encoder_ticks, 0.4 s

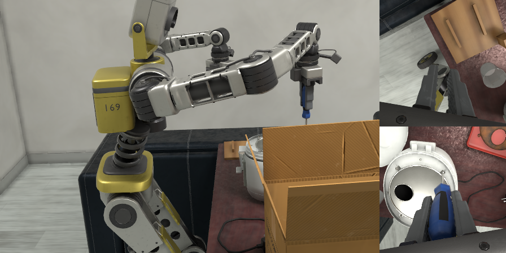R joints 105 22 -89 77 -77 97 -135, 500 -86 322, 0 4 -100, 19 -98 -3, 24. L joints 96 96 -87 127 96 -99 74, 290 390 243, -1 0 -100, 69 -73 0, 15. Torso joints 395. Base. Camera 128 -1618 817, 1 94 -33, 100 -4 -7
3239,2303,1032,2926,1171,3156,514,24,3145,3143,1062,3491,3136,927,2895,15,395,0,0,2048

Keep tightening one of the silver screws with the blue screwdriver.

3229,2305,1037,2930,1163,3152,425,0,3145,3142,1062,3490,3135,927,2895,15,395,0,0,2048
